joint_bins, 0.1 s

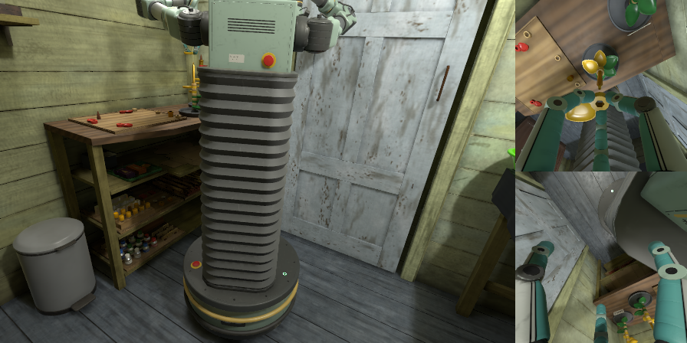R joints 103 27 -49 140 -98 138 162, 239 -138 1171, 0 0 -100, 0 100 0, 142, tips 0 -82 147, 71 41 147, -71 41 147. L joints 113 51 -96 82 -124 130 -42, 523 365 1137, 0 0 -100, 90 -45 0, 20, tips 0 16 146, 16 -10 146, -17 -10 146. Torso joints 383. Base. Camera -997 -95 1117, 92 5 -39, 8 -100 6

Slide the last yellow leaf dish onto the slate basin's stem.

128 128 128 128 128 128 128 255 128 128 128 128 128 128 128 128 128 123 130 130 132 128 124 133 9 128 128 128 128 128 128 128 128 128 128 128 128 128
